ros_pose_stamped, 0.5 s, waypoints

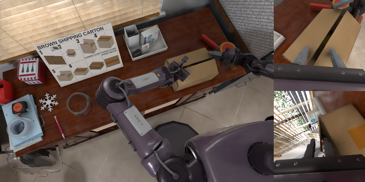R 537 -261 131, 57 79 -22, -34 -1 -94, 22. L 496 -72 146, 35 -62 -70, -87 -50 0, 57. Base. Camera 189 297 1065, 26 -8 -96, -28 -96 0
right_pose: {position: {x: 0.5366, y: -0.2605, z: 0.1311}, orientation: {x: -0.703, y: 0.337, z: -0.108, w: 0.617}}
right_gripper: {position: 0.0217}
left_pose: {position: {x: 0.4963, y: -0.0723, z: 0.1461}, orientation: {x: 0.800, y: -0.460, z: 0.333, w: 0.193}}
left_gripper: {position: 0.0570}
base: {forward: 0.0000, left: 0.0000, turn_left: 0.000}

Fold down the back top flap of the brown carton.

right_pose: {position: {x: 0.4926, y: -0.3291, z: 0.1612}, orientation: {x: -0.704, y: 0.337, z: -0.108, w: 0.616}}
left_pose: {position: {x: 0.4993, y: -0.0709, z: 0.1169}, orientation: {x: 0.803, y: -0.459, z: 0.330, w: 0.189}}
left_gripper: {position: 0.0560}
base: {forward: 0.0000, left: -0.0001, turn_left: 0.000}
